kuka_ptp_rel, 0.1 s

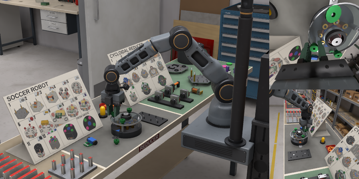R joints -33 36 88 0 56 117, 487 279 92, 0 0 -100, -99 -12 0, 23. Torso joints 490. Base. Camera -544 1677 899, 51 -78 -37, -84 -54 -2

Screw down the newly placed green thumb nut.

PTP_REL {A1 0.08, A2 0.02, A3 -0.03, A4 0.32, A5 0.03, A6 12.34}
GRIP(17.6)
